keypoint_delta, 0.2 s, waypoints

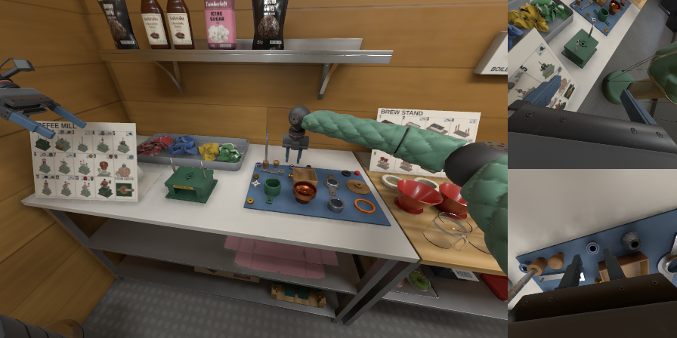R 186 431 685, 0 100 0, 98 0 -22, 41. L -525 180 452, 69 72 4, 22 -16 -96, 110. Camera 491, 0 58 82, 100 0 0

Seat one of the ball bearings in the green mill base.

R501501500498500500498500500 L499500500501499499501500499
